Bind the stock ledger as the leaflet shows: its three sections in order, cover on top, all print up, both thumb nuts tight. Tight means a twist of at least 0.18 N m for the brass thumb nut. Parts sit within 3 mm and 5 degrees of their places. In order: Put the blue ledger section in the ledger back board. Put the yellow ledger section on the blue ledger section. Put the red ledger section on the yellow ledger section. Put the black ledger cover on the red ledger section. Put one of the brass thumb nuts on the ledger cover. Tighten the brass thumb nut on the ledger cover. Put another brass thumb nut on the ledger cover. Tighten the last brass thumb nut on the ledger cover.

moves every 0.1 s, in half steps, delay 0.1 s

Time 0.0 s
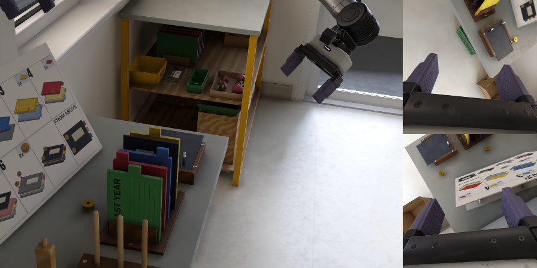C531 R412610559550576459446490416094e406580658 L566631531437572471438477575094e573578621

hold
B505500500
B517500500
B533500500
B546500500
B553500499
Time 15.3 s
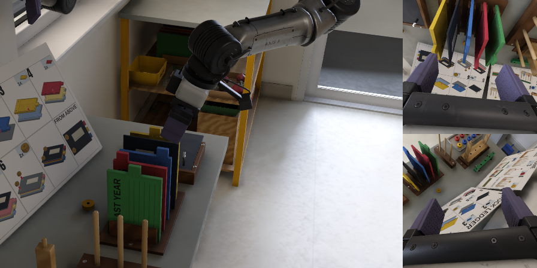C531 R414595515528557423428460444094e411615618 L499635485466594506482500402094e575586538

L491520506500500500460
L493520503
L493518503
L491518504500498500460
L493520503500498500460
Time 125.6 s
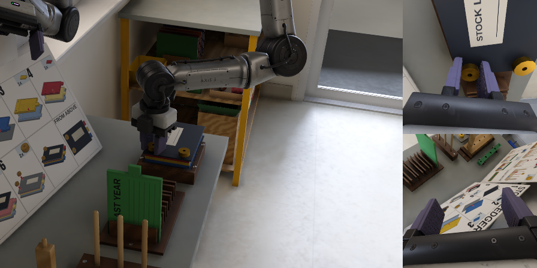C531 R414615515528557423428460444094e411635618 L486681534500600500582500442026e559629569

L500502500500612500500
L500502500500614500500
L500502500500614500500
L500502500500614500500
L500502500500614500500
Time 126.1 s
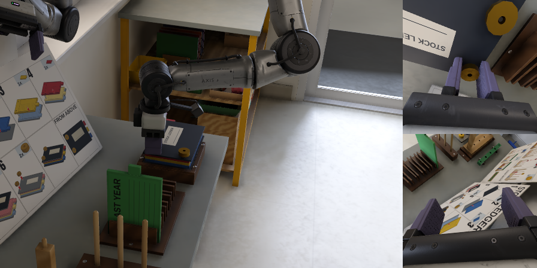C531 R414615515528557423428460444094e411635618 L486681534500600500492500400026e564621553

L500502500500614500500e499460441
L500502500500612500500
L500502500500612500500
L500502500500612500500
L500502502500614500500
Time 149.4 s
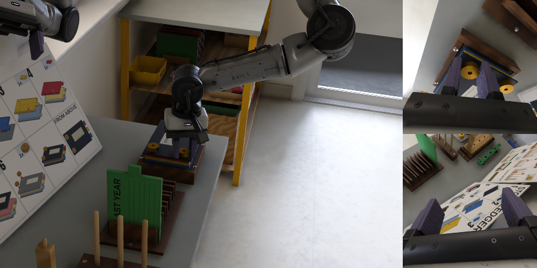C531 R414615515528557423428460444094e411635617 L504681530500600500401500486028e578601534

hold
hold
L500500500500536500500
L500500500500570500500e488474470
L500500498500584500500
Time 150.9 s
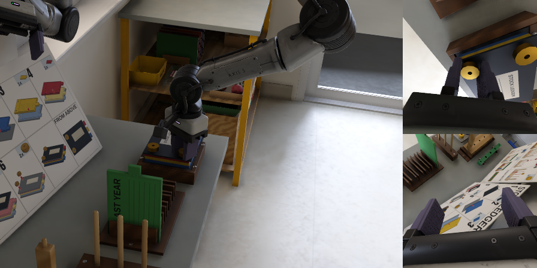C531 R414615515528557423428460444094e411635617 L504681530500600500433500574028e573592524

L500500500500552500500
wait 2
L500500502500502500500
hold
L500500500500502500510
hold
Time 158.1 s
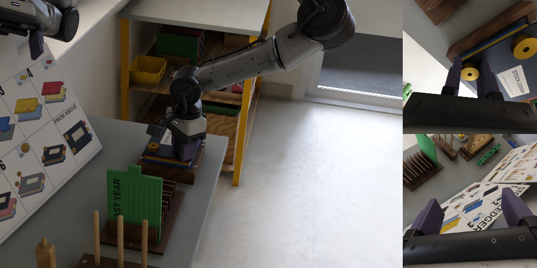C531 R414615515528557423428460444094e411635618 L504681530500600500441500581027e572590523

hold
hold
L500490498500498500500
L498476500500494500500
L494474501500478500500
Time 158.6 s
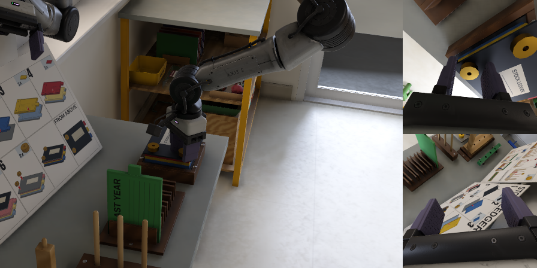C531 R414615515528557423428460444094e411635618 L504681531500600500441500581042e572590523

L484482503500456500503
L476492504500436500500
L472494505500424500500
L472494505500420500500
L472496505500420500500
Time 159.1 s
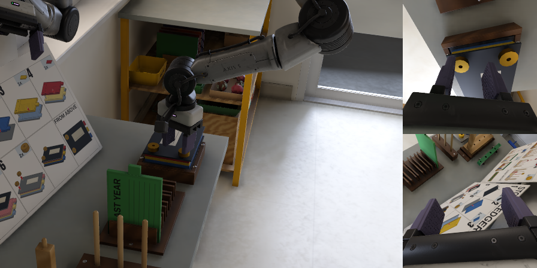C531 R414615515528557423428460444094e411635618 L500676531500600500412500548045e573593525

L472498505500420500500
L472500505500420500500
L472502505500420500500
L472504505500420500500
L472504505500420500500
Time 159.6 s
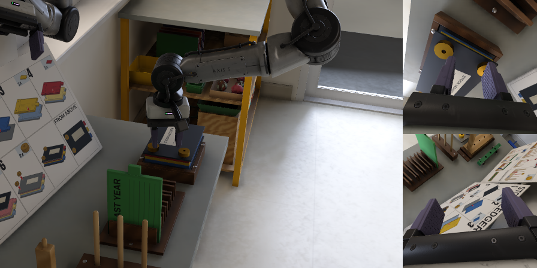C531 R414615515528557423428460444094e411635618 L492676533500600500403500475045e570603532

L472504505500422500500
L476508503500434500500
L484512503500450500500
L490516502498468500500
L496522501
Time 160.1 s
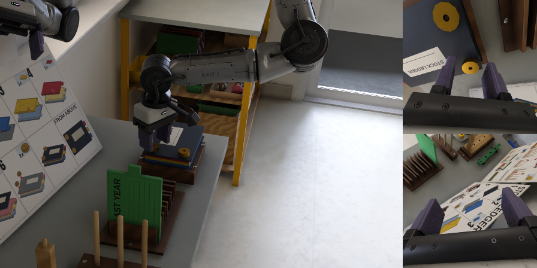C531 R414615515528557423428460444094e411635618 L486678534500600501437500423045e565612539

L498518500500502500460
L500508500500516500460
L500502500500520500460
L500500500500512500460
L500500500500504500467
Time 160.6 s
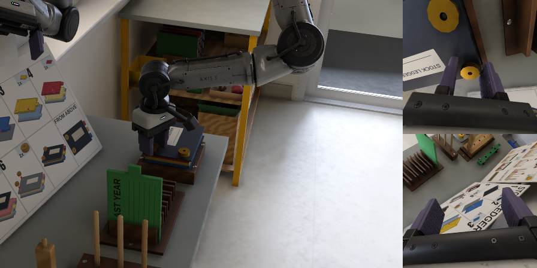C531 R414615515528557423428460444094e411635618 L485681534500600500435500424033e564612539

hold
hold
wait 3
L500498500500546500500
L500500500500586500500
L500500500500566500500
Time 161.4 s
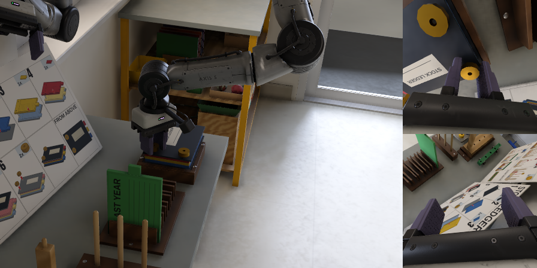C531 R414615515528557423428460444094e411635618 L485681534500600500419500441028e564611538

L500500500500526500500
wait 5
L498500500
hold
hold
L498500502500546500500
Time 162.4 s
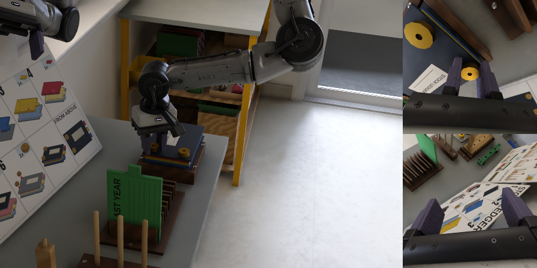C531 R414615515528557423428460444094e411635618 L485681534500600500409500458026e563609534

L498500502500586500500
L498500500500568500500
L498498498500526500500
hold
hold
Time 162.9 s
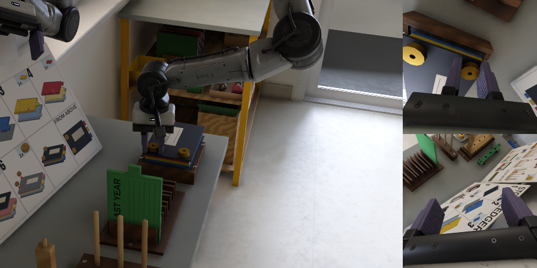C531 R414615515528557423428460444094e411635618 L485681534500600500400500498027e561605530

L498498498500524500500
L498498498500544500500
L500498498500534500500
hold
hold
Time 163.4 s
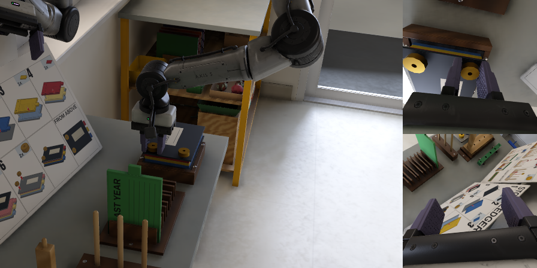C531 R414615515528557423428460444094e411635618 L485681534501600500402500519027e560603528

hold
hold
hold
L498498498
hold
hold
L498498498500502502515
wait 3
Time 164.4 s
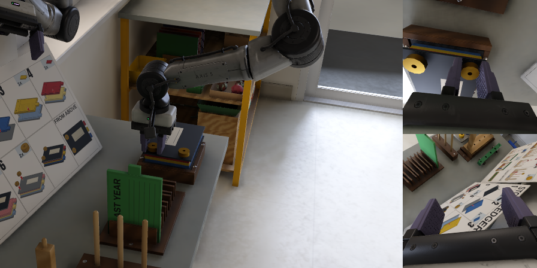C531 R414615516528557423428460444094e411635618 L485681534500600500402500519027e560603527

hold
hold
L502500502
hold
hold
hold
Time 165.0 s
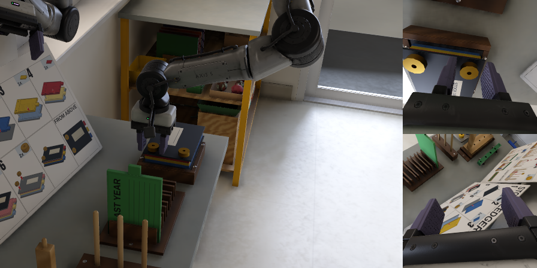C531 R414615515528557423428460444094e411635618 L485681534500600500402500520042e560602527

hold
hold
L500502500
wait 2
L500500500
hold
L500498500
L500484500
L502464500500500500540
L512444500498496500540
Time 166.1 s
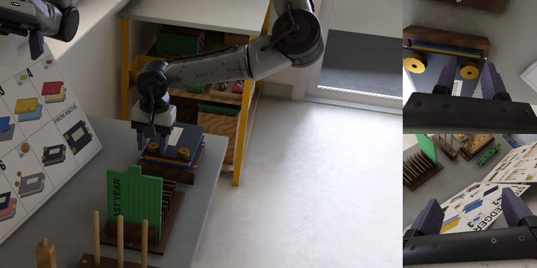C531 R414615515528557423428460444094e411635618 L485680534500600500402500520042e560602527

L525432501494490501540e536468487
L546440506491482504540
L565456508487474507540
L575470510485470507540
L577472510483470507500
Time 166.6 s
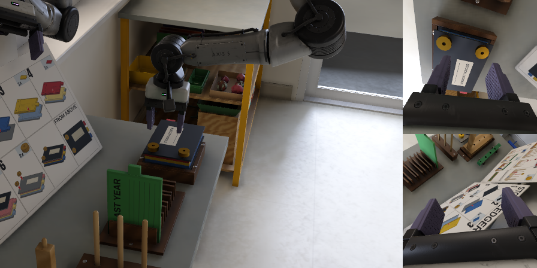C531 R414615515528557423428460444094e411635618 L494665535497600493400497507063e573595527

L575472508483470507500
L577472508485470507500
L577472510485470507500
L575474508485470507500
L567476508485472507500
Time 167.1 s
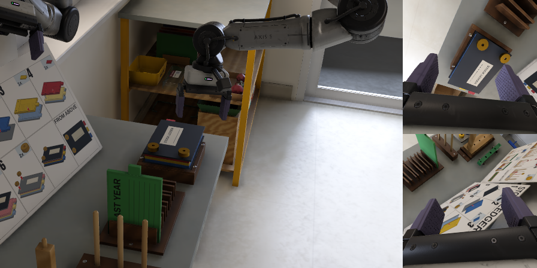C531 R414615515529557423428460444094e411635618 L515657537494597478402490480094e595590539

L558478507487478507500
L544484506491484504500
L529490503494488503500
L514494499
hold
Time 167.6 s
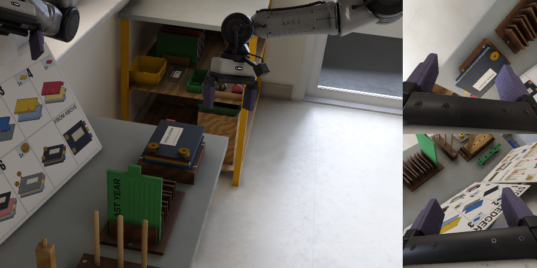C531 R414615515529557423428460444094e411635618 L528652539495594467409482464094e608583549

L500500500
hold
hold
hold
hold
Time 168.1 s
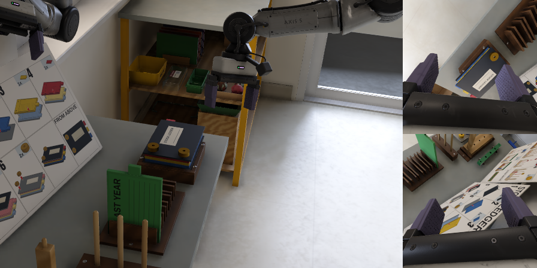C531 R414615515528557423428460444094e411635618 L529652539494594467409482463094e609582549

hold
hold
hold
hold
hold
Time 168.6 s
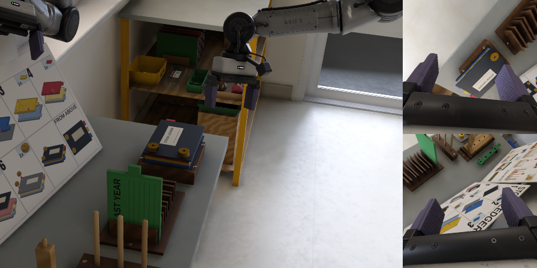C531 R414615515528557423428460444094e411635618 L529652539494594467409482463094e609582549

done
